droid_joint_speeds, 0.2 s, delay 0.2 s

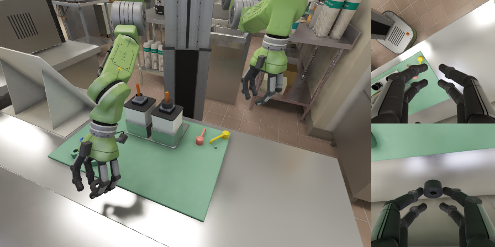R joints -1 39 13 27 146 62 108, 747 -244 905, 45 -23 -86, 44 90 0, 35, tips 18 -25 147, 18 26 147, -18 21 146, -18 -21 146. L joints 2 -12 77 47 121 146 -23, 512 213 1052, 0 0 -100, 79 61 0, 21, tips 18 18 147, 18 -18 146, -18 -18 147, -18 18 147. Torso joints 841. Base. Camera 1013 -21 1353, -77 2 -64, 0 100 4

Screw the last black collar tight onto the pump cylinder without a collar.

[-0.01, -0.62, 0.77, 0.50, -0.15, 0.77, -0.47, 0.84, 0.000, 0.000, 0.000, 0.000, 0.008, 0.004, 0.000, 0.008, 0.002, 0.000, -0.010, 0.002, 0.00, -0.01, 0.01, 0.00, 0.00, 0.00, 0.00, 0.83, 0.000, 0.000, 0.000, 0.000, 0.000, 0.000, 0.000, 0.000, 0.000, 0.000, 0.000, 0.000, 0.000, 0.000, 0.000, 0.00]
